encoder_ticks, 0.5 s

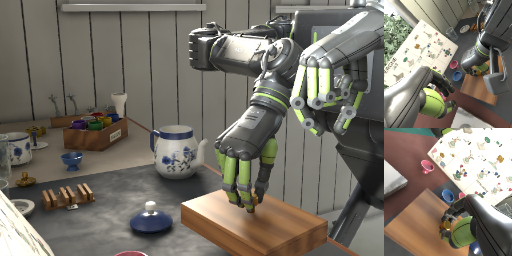R joints 89 -8 -91 71 53 -79 76, 534 156 93, 1 0 -100, 99 12 1, 13, tips 16 31 124, 23 59 125, 6 58 125, -10 40 58, -21 40 53. L joints 94 60 -71 92 98 -75 -7, 523 278 232, 0 0 -100, -76 65 0, 13, tips 15 -33 125, 24 -60 125, 6 -61 126, -10 -40 66, -21 -39 60. Torso joints 341. Base. Camera 982 597 363, -59 -77 -25, -79 61 -1
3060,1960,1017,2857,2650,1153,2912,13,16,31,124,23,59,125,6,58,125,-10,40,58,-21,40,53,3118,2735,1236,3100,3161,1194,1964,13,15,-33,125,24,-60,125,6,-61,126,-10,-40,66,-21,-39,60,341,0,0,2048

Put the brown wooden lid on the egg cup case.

3113,1960,1062,2855,2691,1105,2887,0,17,49,118,22,49,121,6,49,121,-11,42,56,-21,41,51,3118,2736,1236,3101,3161,1194,1964,13,15,-32,125,24,-61,125,6,-61,126,-10,-40,66,-21,-39,60,341,0,0,2048
